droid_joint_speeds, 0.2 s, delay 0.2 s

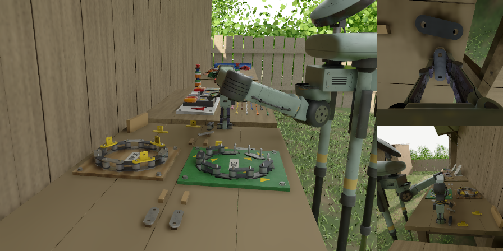R joints -28 108 79 122 69 90 -90, 540 -235 20, 0 0 -100, -11 -99 0, 24. Torso joints 575. Base. Camera 705 1310 412, 0 -97 -25, -100 0 0

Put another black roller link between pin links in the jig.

[-0.21, 0.02, -0.48, -0.14, -0.26, 0.42, 0.62, 0.88, 0.001, 0.000, 0.000, 0.00]
